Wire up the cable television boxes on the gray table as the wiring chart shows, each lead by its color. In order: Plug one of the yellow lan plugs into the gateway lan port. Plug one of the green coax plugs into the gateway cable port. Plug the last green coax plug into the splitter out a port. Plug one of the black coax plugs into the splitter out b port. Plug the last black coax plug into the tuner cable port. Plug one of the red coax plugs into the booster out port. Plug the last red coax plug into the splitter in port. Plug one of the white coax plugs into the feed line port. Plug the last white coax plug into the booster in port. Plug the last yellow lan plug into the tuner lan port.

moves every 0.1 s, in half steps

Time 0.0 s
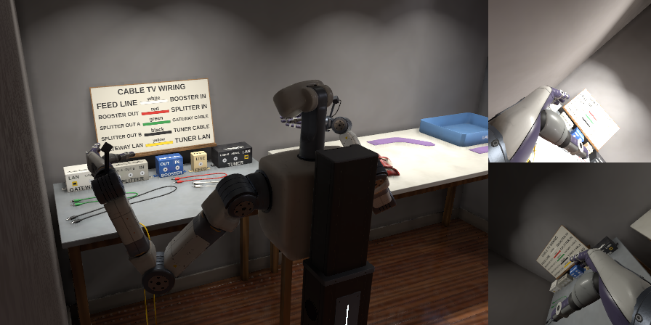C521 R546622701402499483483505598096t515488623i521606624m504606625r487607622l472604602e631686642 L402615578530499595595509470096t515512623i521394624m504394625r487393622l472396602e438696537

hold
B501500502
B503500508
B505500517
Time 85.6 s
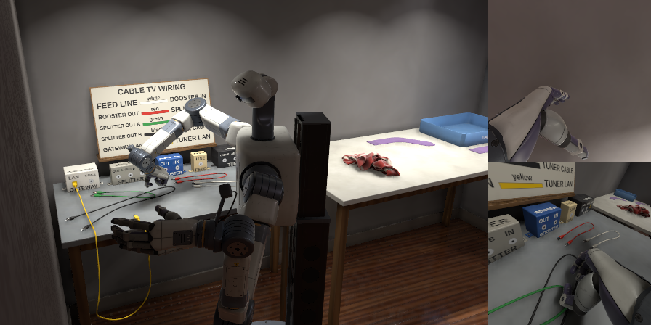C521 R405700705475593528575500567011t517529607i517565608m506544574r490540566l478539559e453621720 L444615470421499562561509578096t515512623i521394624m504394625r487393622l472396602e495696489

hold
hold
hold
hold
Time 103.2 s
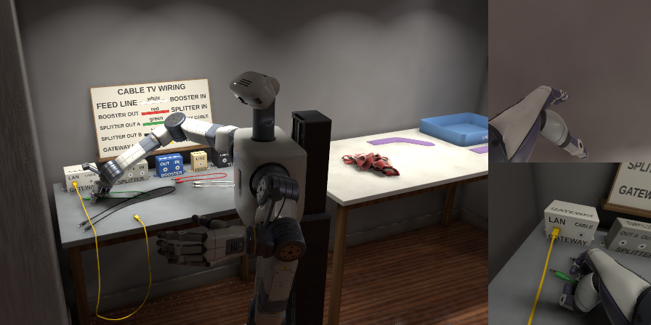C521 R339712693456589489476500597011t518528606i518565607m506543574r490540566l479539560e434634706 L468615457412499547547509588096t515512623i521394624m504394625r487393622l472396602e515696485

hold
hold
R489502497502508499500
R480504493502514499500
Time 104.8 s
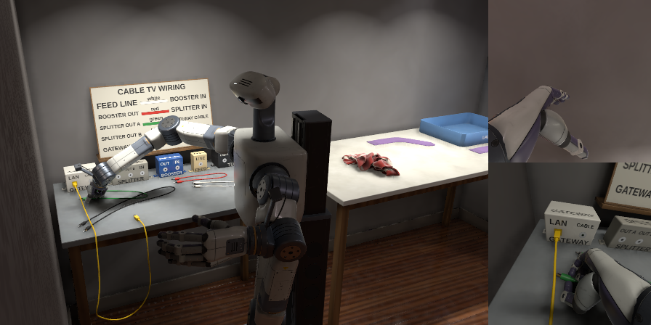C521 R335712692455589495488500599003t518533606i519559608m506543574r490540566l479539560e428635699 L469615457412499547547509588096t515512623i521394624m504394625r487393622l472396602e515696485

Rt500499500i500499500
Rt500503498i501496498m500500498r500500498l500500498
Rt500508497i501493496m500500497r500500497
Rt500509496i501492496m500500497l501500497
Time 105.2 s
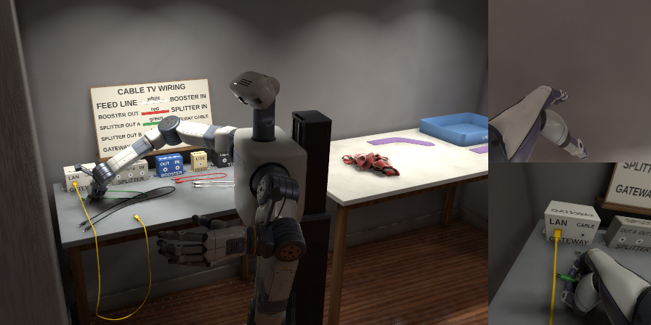C521 R334712692455589494488500599001t518534605i519557607m506543572r490540564l478539558e428635699 L469615457412499547547509588096t515512623i521394624m504394625r487393622l472396602e515696485

Rm500500497r500500497l501501497
Rm500500497r500500497
Rm500500497l501500498
Rm500500497r500500497l500500498
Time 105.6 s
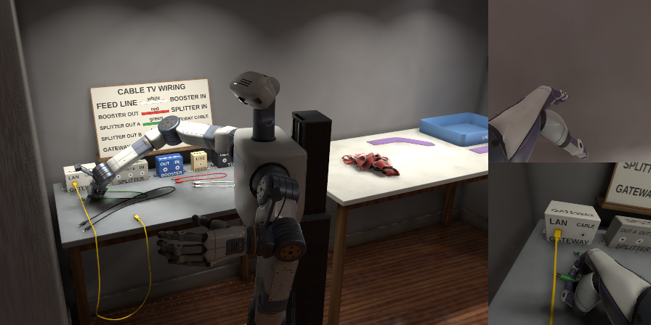C521 R334712692455589494488500599001t518535605i519557607m506543569r490540561l479540555e428635699 L469615457412499547547509588096t515512623i521394624m504394625r487393622l472396602e515696485

hold
Rm500500497r500501497l500500498
R501502502
R501490502m500500497r500501498l500501498
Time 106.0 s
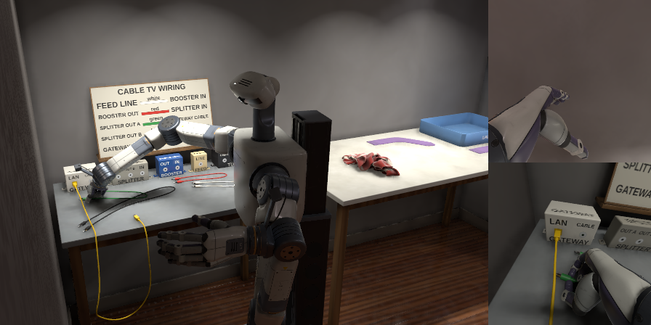C521 R335712692455589494488500599001t518535605i519557607m506544565r490541558l479540553e428635699 L468615457412499547547509588096t515512623i521394624m504394625r487393622l472396602e515696485

R500472504499502498500
R502460508492514502500t500505498i501495498m500501498r499501498
R505458513482528506500t500502499i501497499l500501499
R506466518477540509500r499502499
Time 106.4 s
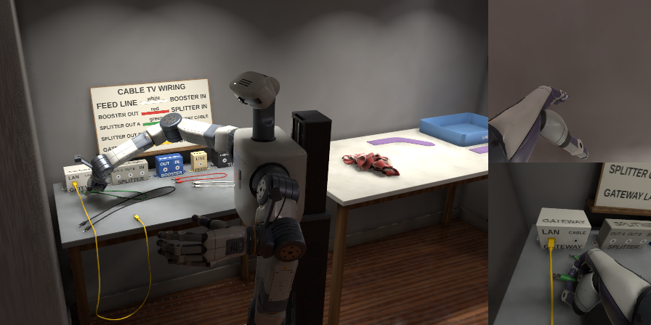C521 R335704694452587494501508600002t518534606i519557608m506544563r490542556l478541551e430633701 L468615457412499547547509588096t515512623i521394624m504394625r487393622l472396602e515696485

R503476517473546509500r500501500
R503488517471550510500i500496498m500500501l500500501
R503492517473550509500
R505496516473550509500r500500501
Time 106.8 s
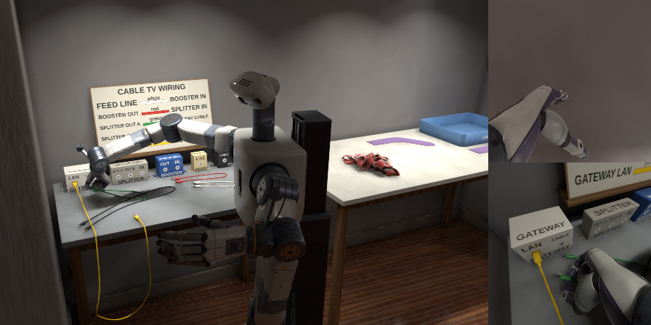C521 R336701698444583495535529589002t518534606i518557608m506544564r490543556l478542552e429633701 L468614457412499547547509588096t515512623i521394624m504394625r487393622l472396602e515696485

R505498516471550510500l501500500
R505500516471550510500t501503499i501495498
R503502517471550510500i501496498
R502504515473546509500
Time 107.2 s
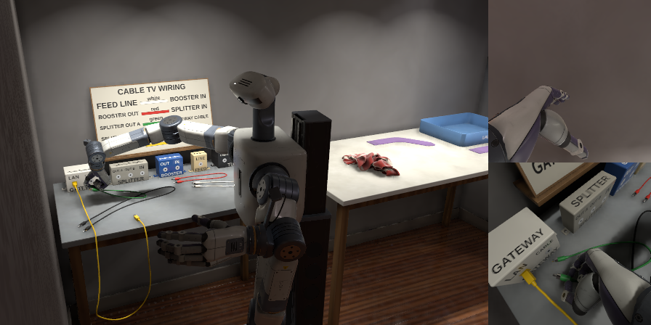C521 R336701701437578500560549564002t518534606i519557608m506544564r490543557l478542552e429635700 L468614457412499547547509588096t515512623i521394624m504394625r487393622l472396602e515696485

R504506514474544508500t500503498
R504506511476540507500
R503506510482532506500
R501506506489522504500
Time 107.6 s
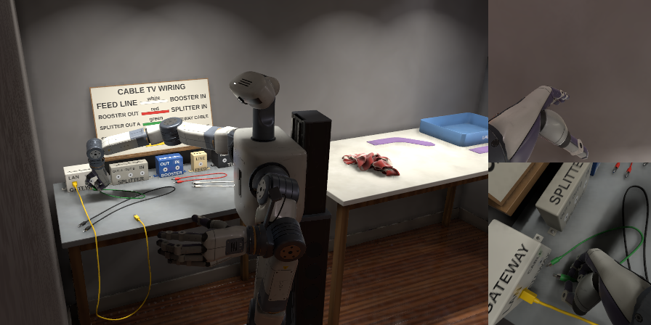C521 R337702704434575506571559538002t518534606i519557608m506545564r490543557l478542552e429636700 L468614457412499547547509588096t515512623i521394624m504394625r487393622l472396602e515696485

R500506504490516503500
hold
hold
hold
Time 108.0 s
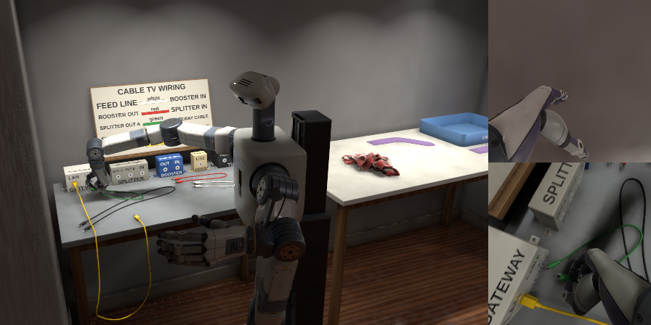C521 R337703704434574507572561532002t518534606i519557608m506545564r490543557l478542552e429637700 L468615457412499547547509588096t515512623i521394624m504394625r487393622l472396602e515696485

hold
hold
hold
hold
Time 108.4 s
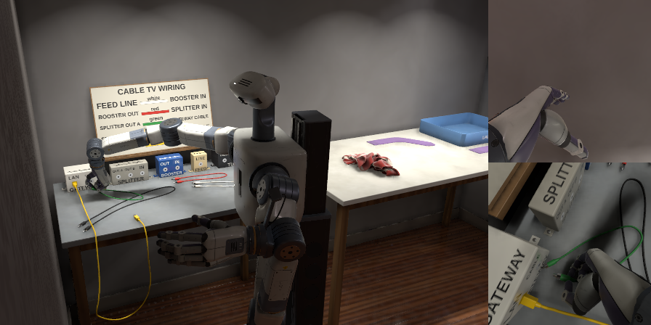C521 R337703704434574507572561532002t518534606i519557608m506545564r490543557l478542552e429637700 L468615457412499547547509588096t515512623i521394624m504394625r487393622l472396602e515696485

hold
hold
hold
hold
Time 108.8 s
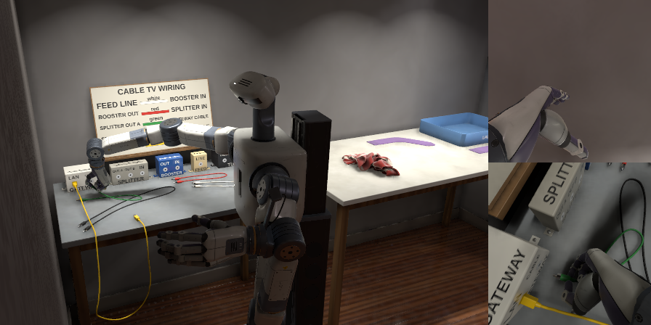C521 R337703704434574507572561532002t518534606i519557608m506545564r490543557l478542552e429637700 L468615457412499547547509588096t515512623i521394624m504394625r487393622l472396602e515696485

hold
hold
hold
hold
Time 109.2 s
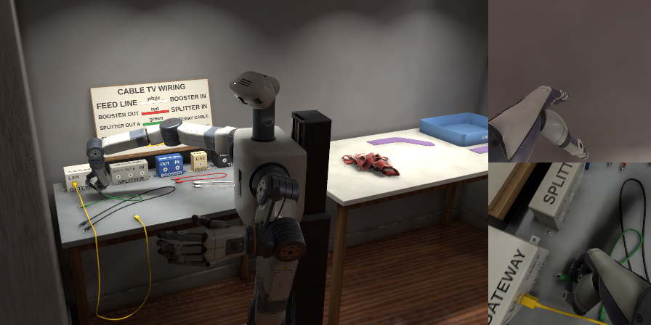C521 R337703704434574507572561532002t518534606i519557608m506545564r490543557l478542552e429637700 L468615457412499547547509588096t515512623i521394624m504394625r487393622l472396602e515696485

hold
hold
hold
hold
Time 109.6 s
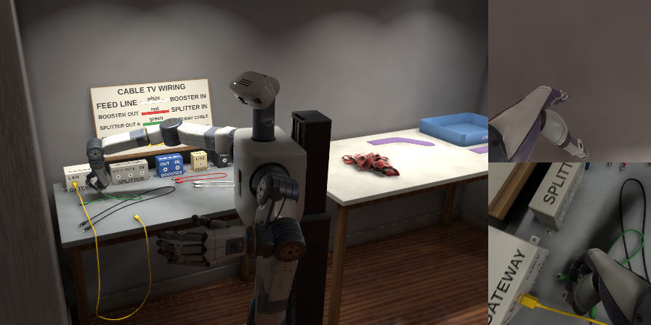C521 R337703704434574507572561532002t518534606i519557608m506545564r490543557l478542552e429637700 L468615457412499547547509588096t515512623i521394624m504394625r487393622l472396602e515696485

hold
hold
hold
hold
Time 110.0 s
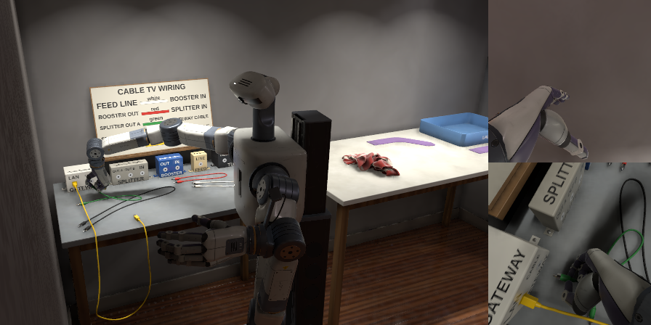C521 R337703704434574507572561532002t518534606i519557608m506545564r490543557l478542552e429637700 L468615457412499547547509588096t515512623i521394624m504394625r487393622l472396602e515696485

hold
hold
hold
R496502509503508501500
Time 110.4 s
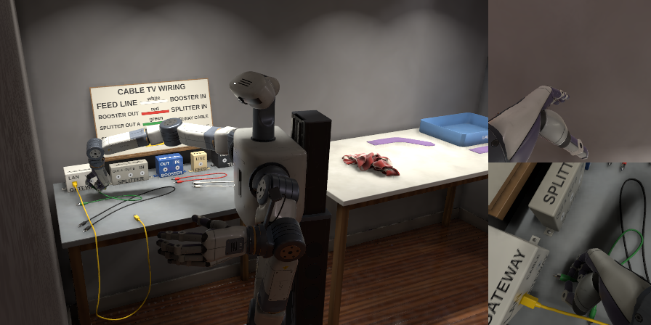C521 R337703704434574507572561532002t518534606i519557608m506545564r490543557l478542552e429637700 L468615457412499547547509588096t515512623i521394624m504394625r487393622l472396602e515696485

R490502519504518502500
R489504525505522501500
R489504525505520501500
R491502521504512502500
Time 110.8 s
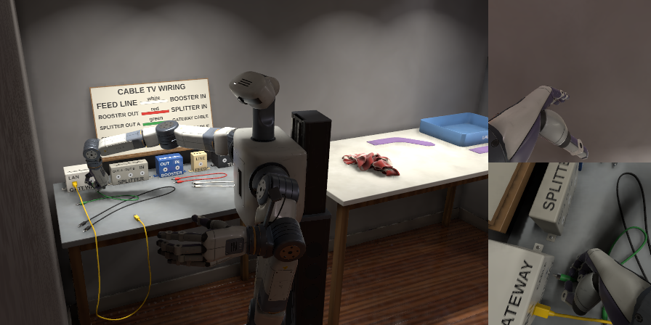C521 R335704709434573518575561525002t518534606i519557608m506545564r490543557l478542552e426638695 L468615457412499547547509588096t515512623i521394624m504394625r487393622l472396602e515696485

R493500516
R495500512
R494500510
R494500510
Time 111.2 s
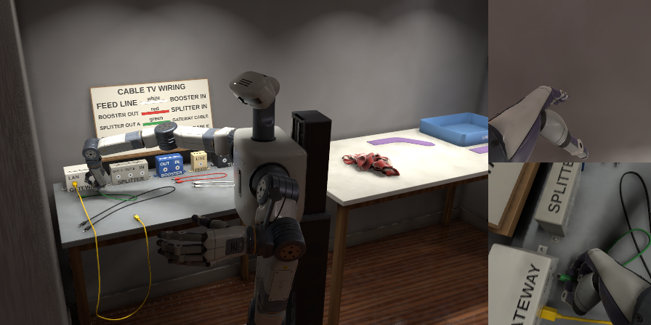C521 R333704712434573520575562523002t518534606i519557608m506545564r490543557l478542552e425639693 L468615457412499547547509588096t515512623i521394624m504394625r487393622l472396602e515696485

R494500510
R497500511502502499500
R497500511t501504499i501494498
R496500509t501505498i501494497m500500499r500500499
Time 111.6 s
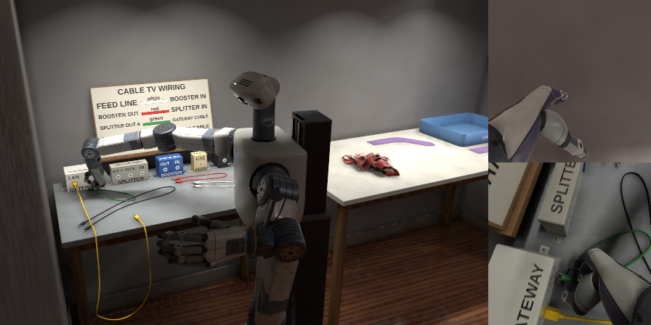C521 R332704713435573521576561523001t517534606i519557608m506545564r490543557l478542552e424640691 L469615457412499547546509588096t515512623i521394624m504394625r487393622l472396602e515696485

Rt501506498i501493497l500500499
Rt501507497i501492496
Rt502508497r500501499
Ri502491496
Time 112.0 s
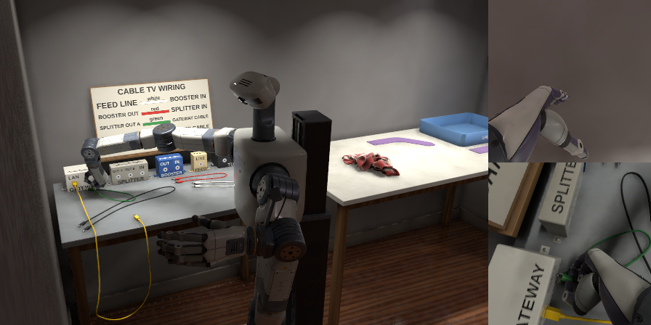C521 R332704714435573521576561523001t516535606i518557608m506544563r490543556l478542551e423640690 L469615457412499547547509588096t515512623i521394624m504394625r487393622l472396602e515696485

hold
R499500510t503513493i503487492r500500501
R498498517t503519489i503482488
R499498522
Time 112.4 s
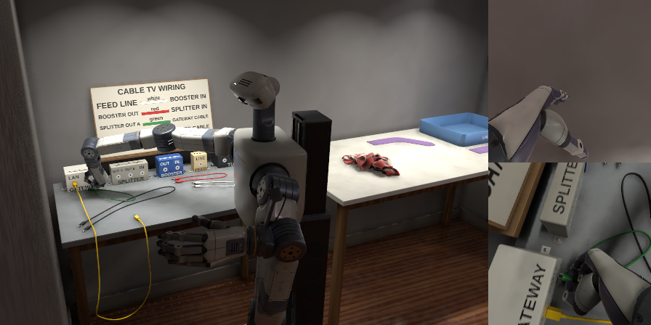C521 R332703714435573521576561523000t516535605i518557608m506544563r490543557l478542551e423640690 L469615457412499547546509588096t515512623i521394624m504394625r487393622l472396602e515696485

R499500522t504519489i504481488r499500499
R497500523i504481487
R496500525
R496502525
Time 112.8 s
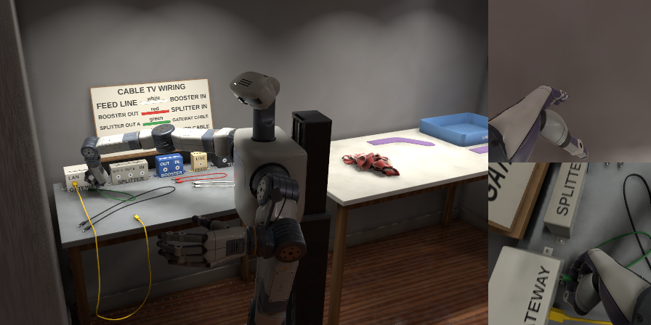C521 R332703716435573521576561523000t515536605i518557608m506544563r489543556l478542551e423640688 L469615457412499547546509588096t515512623i521394624m504394625r487393622l472396602e515696485

R496500525
hold
R498502524
hold
hold
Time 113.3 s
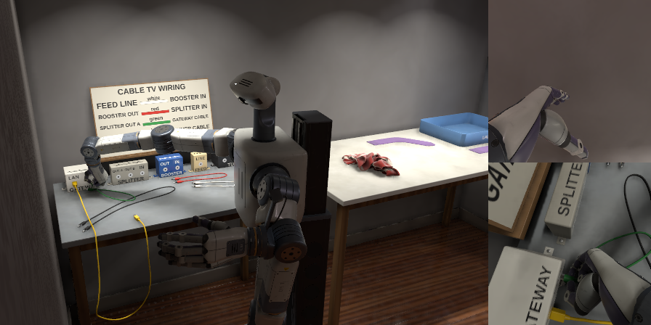C521 R331703716435573521576561523000t513536605i518557608m506544563r489543556l478542551e422641687 L469615457412498547546509588096t515512623i521394624m504394625r487393622l472396602e515696485

R501500509
R503500494
R504500491
R505498493
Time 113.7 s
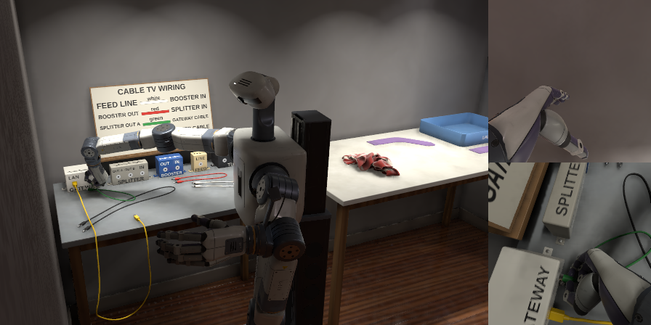C521 R332703716435573521576561523000t515535606i519557608m506544563r489543556l478542551e423640690 L468614458412499547547509588096t515512623i521394624m504394625r487393622l472396602e515696485

R503498494
hold
Rt504520488
hold
hold
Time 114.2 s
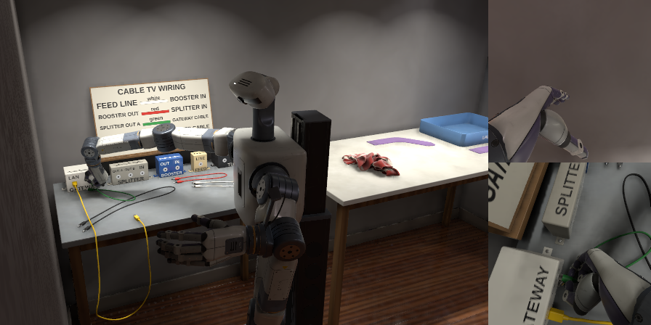C521 R332703715435573521576561523000t516535606i519556608m506544563r489543556l478542551e423640690 L468614458412499547547509588096t515512623i521394624m504394625r487393622l472396602e515696485

Rt502511494i502490494
Rt500499500i500499500
Rt500498500i499502500
Rt500495501i499504500
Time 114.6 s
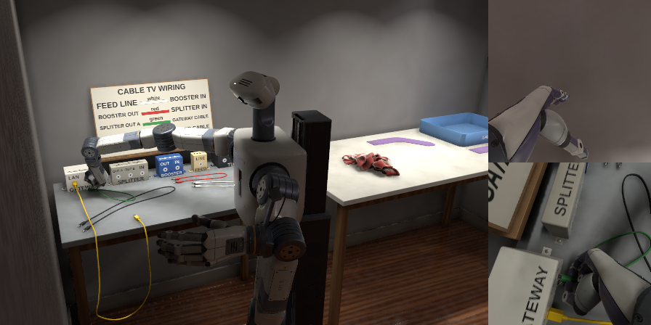C521 R332703715435573521576561523003t516533607i519558609m506544563r489543556l478542551e423640690 L468614457412499547547509588096t515512623i521394624m504394625r487393622l472396602e515696485

Rt500494500i499507499m500499503r500499502l500499501
Rt501496500i499506499m500500506r501497503l501497503
Rt501500500i499504499m500499507r500499505l501498505
Ri499501500m500500506r500499503
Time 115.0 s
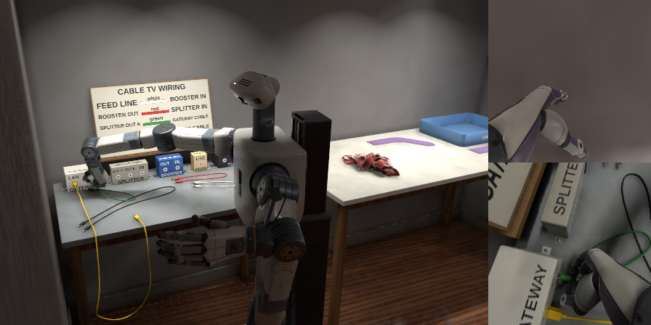C521 R332703714435573521576561523010t517529607i518564608m506544568r490541559l479539554e423640690 L468615457412499547547509588096t515512623i521394624m504394625r487393622l472396602e515696485

Ri500499500m500500505r500500502
Rr500500502l500501503
R507492496r500500502
R517480493m500500501r500500502l500500503
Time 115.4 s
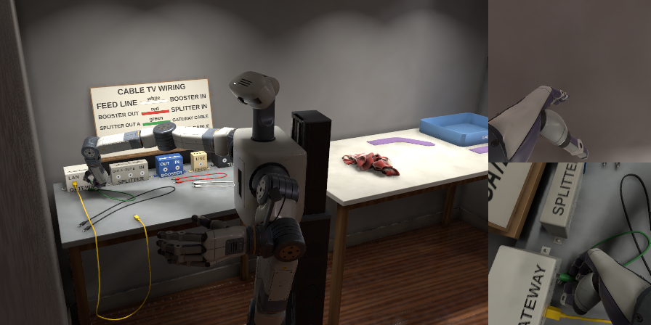C521 R333702714435573521576561523008t517530607i518564608m507544573r490541563l478540558e424639691 L468615457412499547547509588096t515512623i521394624m504394625r487393622l472396602e515696485

R526472492502492496500r500500502
R532470491508480491500r500500502
R530474492516468484500r500500502e519472533
R523486496520458479500e512478516
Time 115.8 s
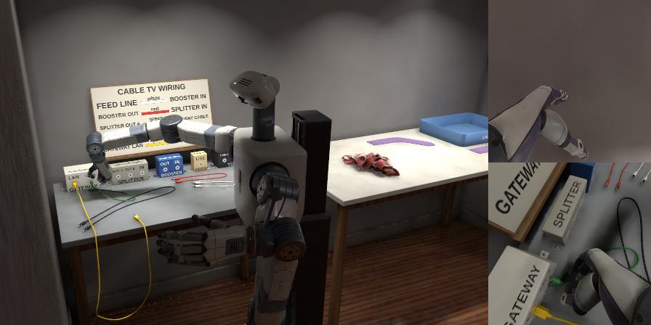C521 R339696712437576517575555537008t517531607i518564608m507544574r490541565l478539559e429634700 L468614457412499547547509588096t515512623i521394624m504394625r487393622l472396602e515696485

R515498503523454475500
R513506506524452474500r500499501
R511508507524452474500
R511510507524452474500
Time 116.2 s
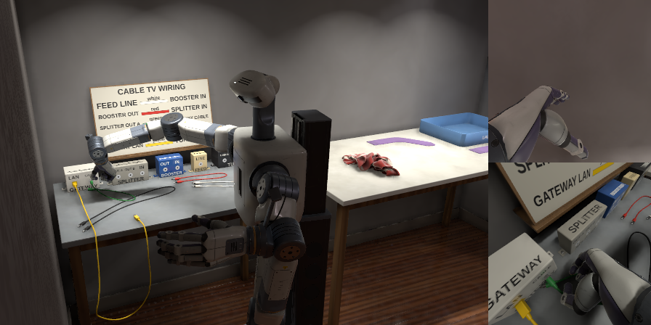C521 R342698713448585510562530572008t517531607i518564608m507544574r490540566l478539559e430632702 L468615457412499547547509588096t515512623i521394624m504394625r487393622l472396602e515696486

R509514508525452476500
R508516507524454477500
R508518507520460479500
R508518507518466483500
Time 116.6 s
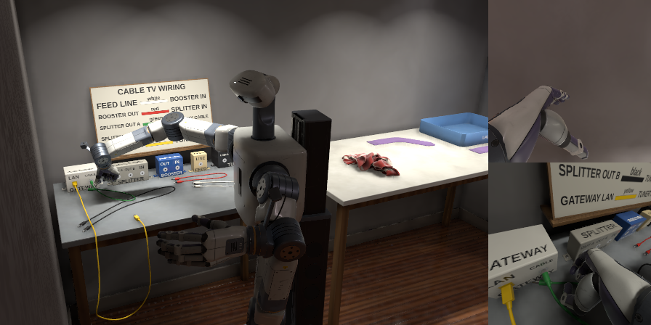C521 R345701714459591509539508592008t517531607i518564608m507544574r490540566l478539559e431632703 L468615457412499547547509588096t515512623i521394624m504394625r487393622l472396602e515696486

R506518503515474487500
R504516502510482490500
R503512501506490494500
hold
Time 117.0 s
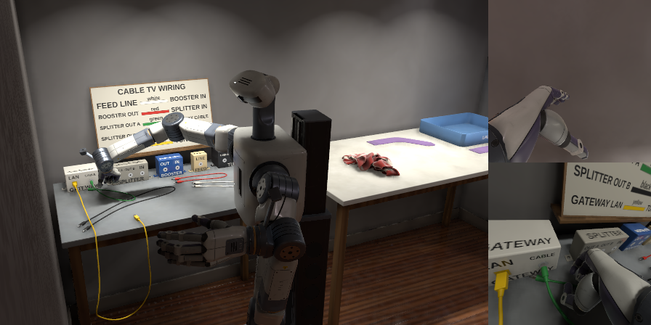C521 R346704715464593511528499596008t517531607i518564608m507544574r490540566l478539559e432633704 L468615457412499547547509588096t515512623i521394624m504394625r487393622l472396602e515696486

R500502500
hold
hold
R500510500
R500522500
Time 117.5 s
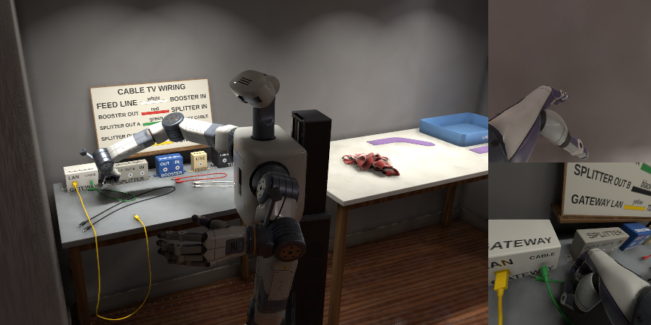C521 R346705715464593511528500596008t517531607i518564608m507544574r490540566l478539559e432633704 L468615457412499547547509588096t515512623i521394624m504394625r487393622l472396602e515696486

R500532500498498501500
R500536500
R501530502
R500522500499500498500
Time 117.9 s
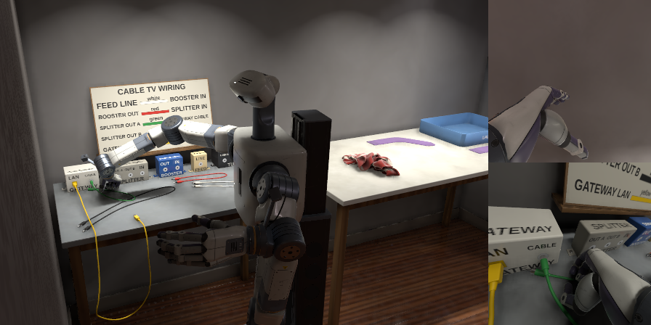C521 R346712715463593510527500596008t517531607i518564608m507544574r490540566l478539559e431636703 L468615457412499547547509588096t515512623i521394624m504394625r487393622l472396602e515696486

hold
R500508500t501500500
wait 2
Rt500504500i500495500
hold
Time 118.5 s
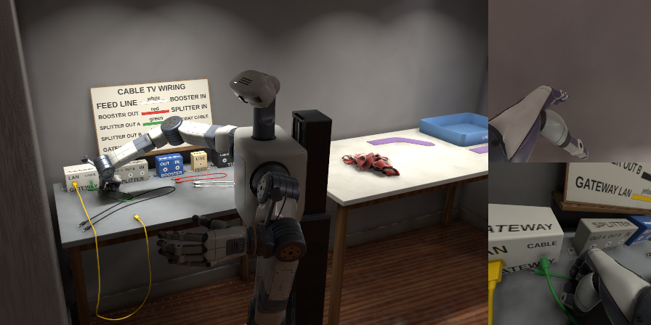C521 R346712715464593510528500596007t518531606i518563607m507544574r490540566l478539559e431636702 L469615457412499547547509588096t515512623i521394624m504394625r487393622l472396602e515696486

hold
Rt499503501i500496501
Ri500496501
Rt499497500i500496500
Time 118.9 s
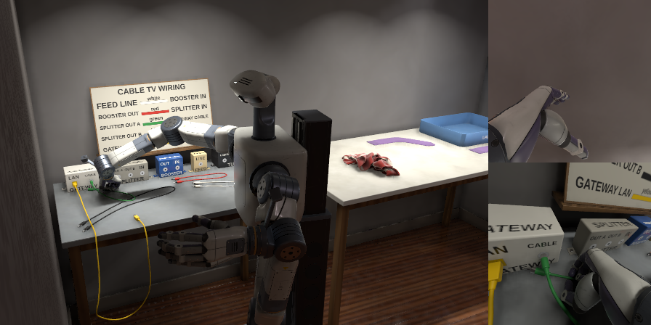C521 R346712715464593510528500596001t518535606i518558608m507544574r490540566l478539559e431636702 L469615457412499547547509588096t515512623i521394624m504394625r487393622l472396602e515696486

Ri501495500
Ri501495500
hold
Ri500496500
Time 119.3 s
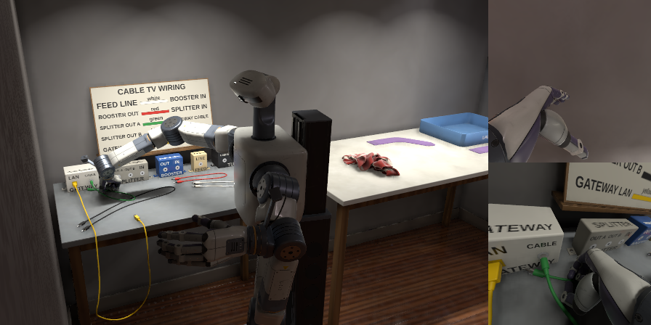C521 R346712715464593510528500596000t518533605i520552607m507544574r490540566l478539559e431637702 L469615457412499547547509588096t515512623i521394624m504394625r487393622l472396602e515696486

Ri500496499
Rt500499501i499500500
Rt500503500i500498499r500500499
Rt500506498i501496497m500500497r500500497l501500498
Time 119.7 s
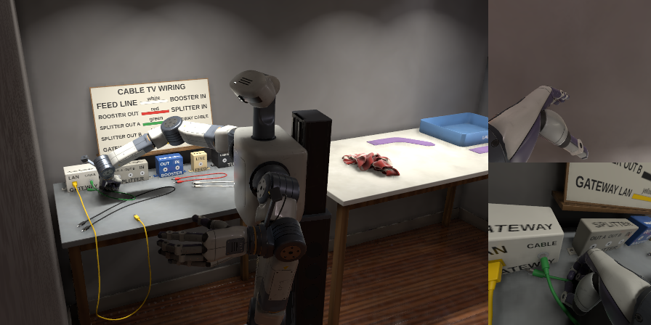C521 R346712715464593510528501596000t518533605i519550607m507544574r490540566l478539559e431637702 L469615457412499547547509588096t515512623i521394624m504394625r487393622l472396602e515696486

Rt500507498i501494497
Ri501493496m500500497r500500497l501501497
Rt500506498m500500497r500500497
Rm500500497l501500498
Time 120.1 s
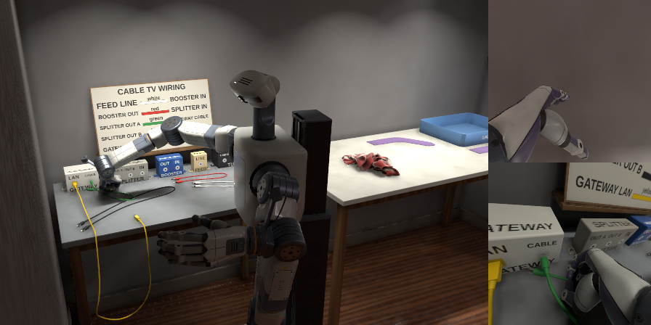C521 R346712715464593510528501596000t518535605i523549607m507544570r490540562l479540556e431637702 L469615457412499547547509588096t515512623i521394624m504394625r487393622l472396602e515696486

Rm500500497r500500497l500500498
Rt500506498m500500497l500500498
Rm500500497r500501497l500500498
R503504501m500500497r500501497l500501498
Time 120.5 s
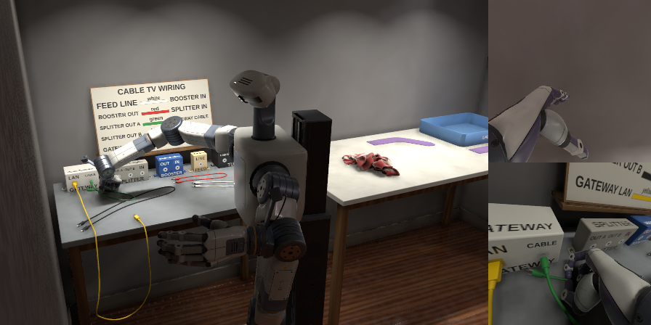C521 R346712715464593510528501596000t519535606i524549607m507544566r490540559l479540554e431637702 L469615457412499547547509588096t515512623i521394624m504394625r487393622l472396602e515696486

R515500498500498500500m500500497l500501498
R533496497501496502500m500501498r500501498l500501498
R555492496502494503500i497494496r500501499
R575488494501492506500m500501499l500501499
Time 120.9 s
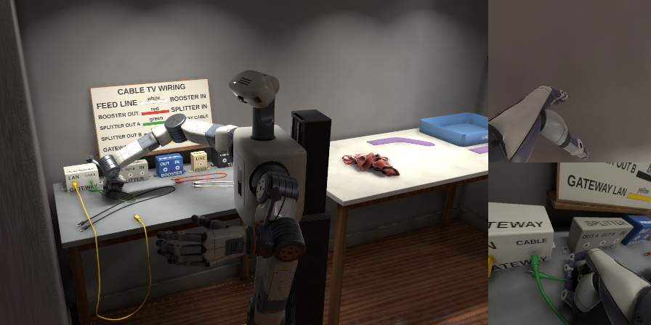C521 R352711714462592510525500597000t518535606i523550608m507544563r490541557l478541551e436635708 L468615457412499547547509588096t515512623i521394624m504394625r487393622l472396602e515696486

R587490491501490506500t500505498i498495497r499502499
R589496490501490506500t500506497i501493496
R580502491500490504500t500507497
R567506492500490504500i500492495
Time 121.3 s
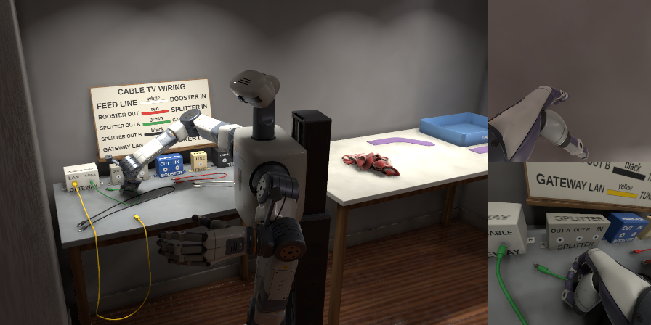C521 R370710712457590507518500598000t518535606i519550608m507545563r490543556l478542551e450633721 L468614457412499547547509588096t515512623i521394624m504394625r487393622l472396602e515696486

R547508494500492504500i501493496
R530510496t500504498i501495497
R513508499501498502500m500500501r500500501l501499501
R503504501500498500500m500500502r500500502
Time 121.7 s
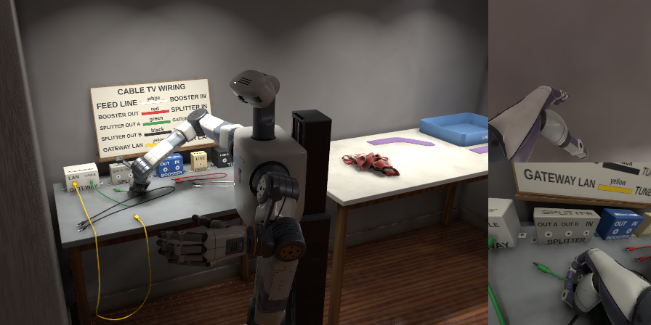C521 R377712711455589506514500599000t518535606i520549608m507545563r490543556l478542551e456634725 L468614457412499547547509588096t515512623i521394624m504394625r487393622l472396602e515696486

Rm500499503r500499502l501499502
R500498500
hold
Rr500500501
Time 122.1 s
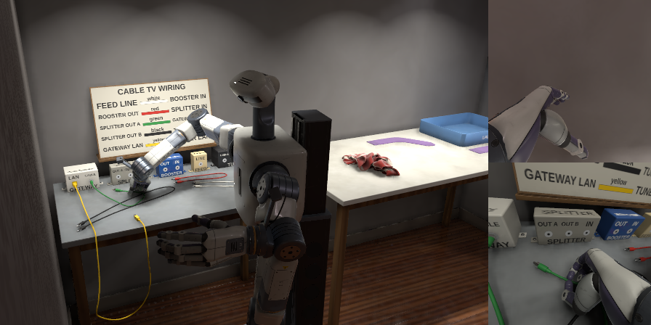C521 R377712711455589506514500599000t518535606i519550608m507544565r490542558l479541553e456634725 L468614457412499547547509588096t515512623i521394624m504394625r487393622l472396602e515696486

hold
hold
hold
hold
